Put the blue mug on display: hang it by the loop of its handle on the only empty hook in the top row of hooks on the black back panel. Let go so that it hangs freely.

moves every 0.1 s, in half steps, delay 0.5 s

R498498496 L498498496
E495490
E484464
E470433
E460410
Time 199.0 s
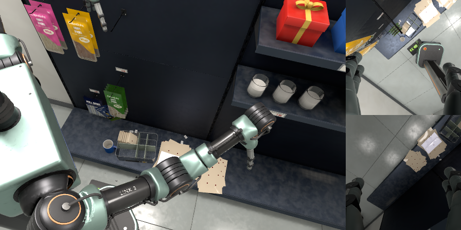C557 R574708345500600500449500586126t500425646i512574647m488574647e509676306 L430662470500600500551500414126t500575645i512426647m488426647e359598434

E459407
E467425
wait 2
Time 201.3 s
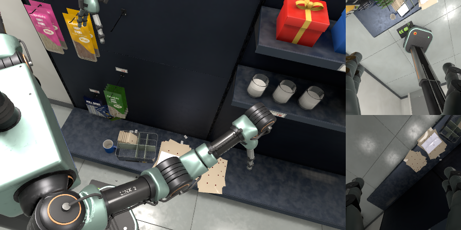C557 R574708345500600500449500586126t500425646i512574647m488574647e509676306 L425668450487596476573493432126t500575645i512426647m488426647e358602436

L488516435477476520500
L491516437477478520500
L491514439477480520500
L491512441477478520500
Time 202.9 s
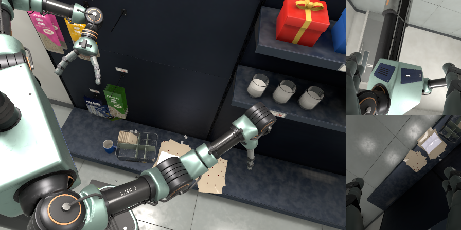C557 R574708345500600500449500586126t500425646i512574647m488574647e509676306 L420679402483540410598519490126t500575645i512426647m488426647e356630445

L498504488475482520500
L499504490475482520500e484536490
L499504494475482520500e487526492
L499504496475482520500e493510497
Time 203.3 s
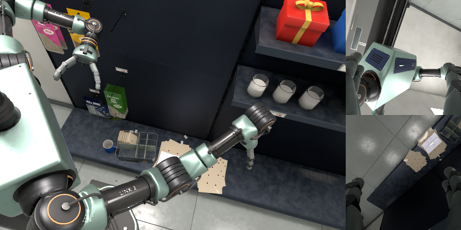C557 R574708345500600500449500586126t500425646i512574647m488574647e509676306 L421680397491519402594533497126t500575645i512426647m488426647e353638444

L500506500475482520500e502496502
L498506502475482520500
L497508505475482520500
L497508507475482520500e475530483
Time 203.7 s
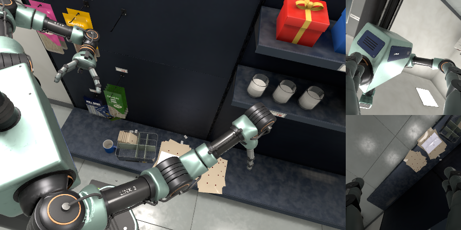C557 R574708345500600500449500586126t500425646i512574647m488574647e509676306 L422681395503499400588547502126t500575645i512426647m488426647e350645443

L496510511475482520500e468540476
L496510513475482520500e468538474
L494512513475482520500e470532474
L494514515473480520500e472530474
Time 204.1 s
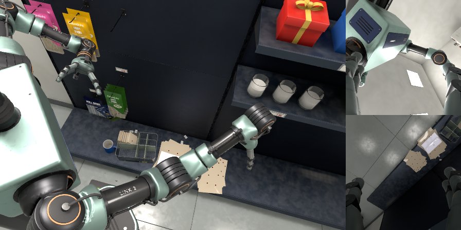C557 R574708345500600500449500586126t500425646i512574647m488574647e509676306 L423682396517481403580560503126t500575645i512426647m488426647e349646442

L494516517473482520500e472530474
L495518519473482520500e472528472
L493518519474482518500e474526472
L491520522474482518500e473524470
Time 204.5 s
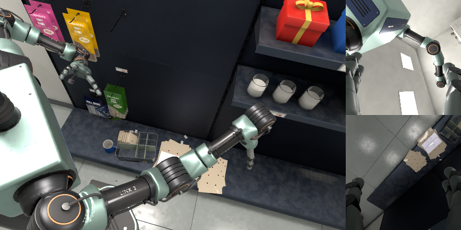C557 R573708345500600500449500586126t500425646i512574647m488574647e509676306 L423685400534467412570572500126t500575645i512426647m488426647e343653437

L489522522474482518500e473524468
L489524524473482520500
L489524524470482518500
L489526524472482518500
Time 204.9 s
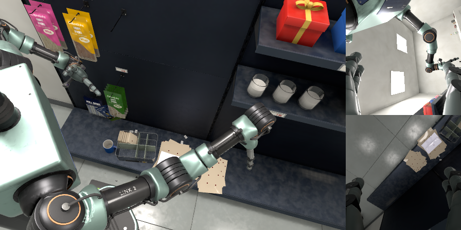C557 R574708345500600500449500586126t500425646i512574647m488574647e509676306 L423689404551456426559580493126t500575645i512426647m488426647e337659432

L489526524472482518500
L487528524472484516500
L487530524470484517500
L488530526470484517500
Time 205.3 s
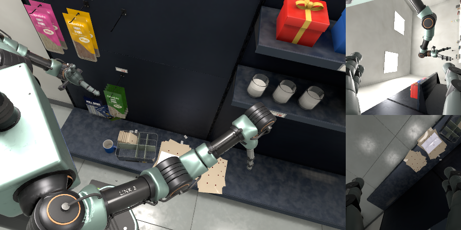C557 R573708345500600500449500586126t500425646i512574647m488574647e509676306 L421694411567451444549586483126t500575645i512426647m488426647e332664425

L487532524470484515500
L487534524470484515500
L490534526470484515500
L490536526468484515500
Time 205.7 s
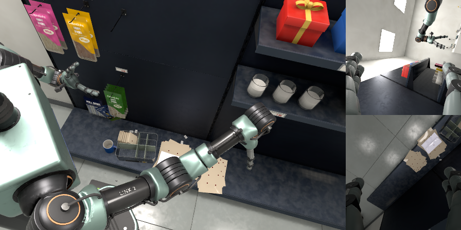C557 R574708345500600500449500586126t500425646i512574647m488574647e509676306 L419701417579450464541586470126t500575645i512426647m488426647e327667417

L489536524469484513500
L488538526468484513500
L490538526468486513500
L489540524468486513500
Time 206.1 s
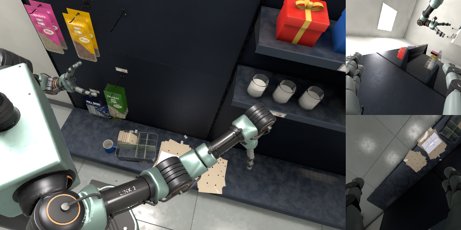C557 R573708345500600500449500586126t500425646i512574647m488574647e509676306 L416708424587454485536582455126t500575645i512426647m488426647e324671410

L489542524467484511500
L489544524467484511500
L489544524467486511500
L489544524467486511500
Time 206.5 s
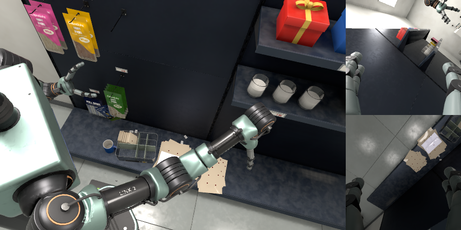C557 R573708345500600500449500586126t500425646i512574647m488574647e509676306 L414717430592461506535572440126t500575645i512426647m488426647e322674404

L489546524467486509500
L487546522467486509500
L485548522467486511500
L483548521467486511500
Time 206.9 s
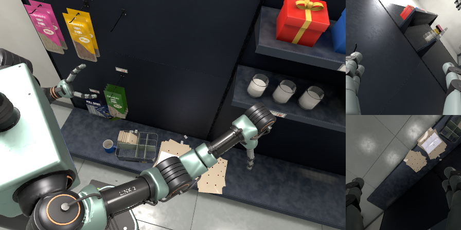C557 R573708345500600500449500586126t500425646i512574647m488574647e509676306 L412727437593472524536559428126t500575645i512426647m488426647e321677398

L483546519465486511500
L481546519465486511500
L476544518467486511500
L474544518467486511500
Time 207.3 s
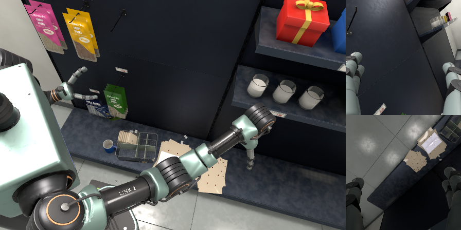C557 R574708345500600500449500586126t500425646i512574647m488574647e509676306 L410738443591486539541542419126t500575645i512426647m488426647e321679395

L474538514467488511500
L473534512469488509500
L477526507475490508500
L481520505479492507500
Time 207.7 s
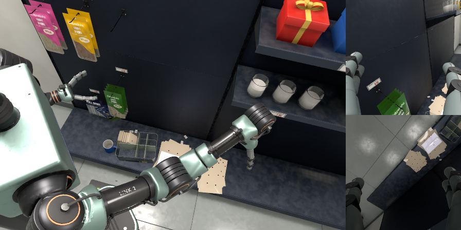C557 R573708345500600500449500586126t500425646i512574647m488574647e509676306 L406749448587504549547524415126t500575645i512426647m488426647e321678395

L484512502485494506500
L488508500490496503500
L494502499494498501500
L498500498498500500500
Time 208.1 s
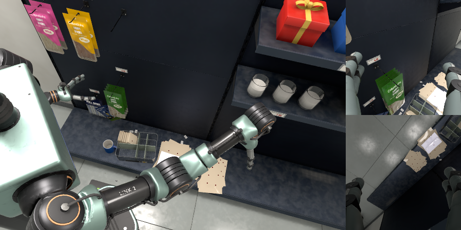C557 R574708345500600500449500586126t500425646i512574647m488574647e509676306 L400757451581522554554507416126t500575645i512426647m488426647e320675397

hold
hold
hold
hold
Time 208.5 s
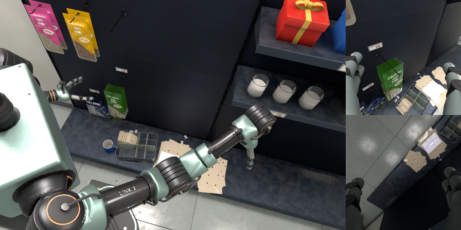C557 R574708345500600500449500586126t500425646i512574647m488574647e509676306 L397761452579530554557500418126t500575645i512426647m488426647e319673399

L499496496
L499494496
hold
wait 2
R500500498 L499500496
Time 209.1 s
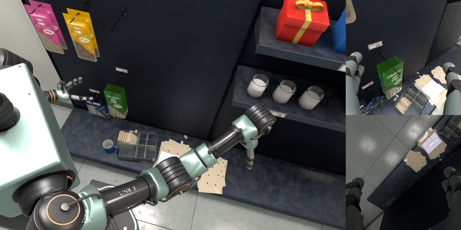C557 R573708345500600500449500586126t500425646i512574647m488574647e509676306 L397761452579531554557500417126t500575645i512426647m488426647e319673399

R500504498e500504500 L499504496e500506500
R497510496e500512500 L498510498e500512502
R497518496e500520500 L498516498e500520502
R499524496e500526500 L500524498e500526502
R500530498e502532500 L500530498e500534502
